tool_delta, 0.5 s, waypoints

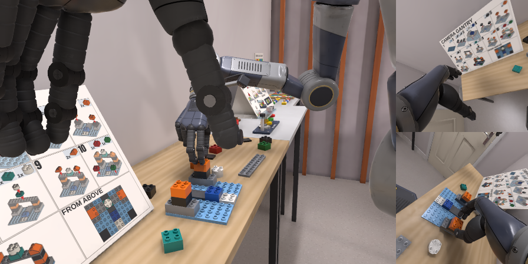R -2 216 587, -1 100 0, -33 0 -94, 31, tips 14 22 124, 23 69 125, 6 69 126, -10 43 56, -22 42 51. L -44 36 154, 0 100 0, 98 0 -20, 96, tips 15 12 123, 21 -106 124, 4 -106 125, -13 -107 122, -28 -104 102. Base. Camera 296, -1 26 97, 100 5 0

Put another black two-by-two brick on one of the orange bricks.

R526413472500500518524t501489500i501512500m500513500r500498507l500498506 L500500500 B500500500
